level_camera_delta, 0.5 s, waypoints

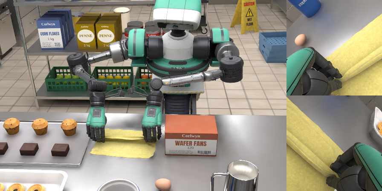R -204 855 1188, -1 100 1, -1 1 -100, 0, tips 15 38 125, 21 54 126, 4 49 126, -13 48 122, -28 50 109. L -9 840 1160, 0 100 1, 21 -1 98, 0, tips 15 -40 125, 22 -53 126, 4 -51 125, -12 -47 122, -28 -49 110. Camera 872, -2 48 88, 100 4 0

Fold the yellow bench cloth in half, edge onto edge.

R500465500499500500501t501515496i500491497m500494498r500499500l500500500 L500479500t501485495i499509497m501503498r500499500l500499500
